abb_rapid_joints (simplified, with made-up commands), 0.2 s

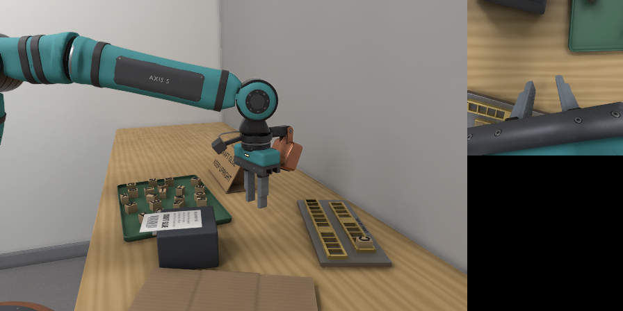R joints 26 15 88 0 76 -32, 730 -325 893, 0 0 -100, -10 100 0, 35. Base. Camera 376 -931 1191, 43 86 -27, 89 -45 -2
MoveAbsJ [25.9,14.9,88.5,-0.1,76.3,-31.5], v10, fine, tool0;
g_MoveTo 34.9;
Set_base [0.0,0.0,0.0];

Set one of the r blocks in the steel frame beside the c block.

MoveAbsJ [23.5,8.7,96.5,-0.1,74.5,-12.1], v400, fine, tool0;
Set_base [-0.3,0.1,0.0];
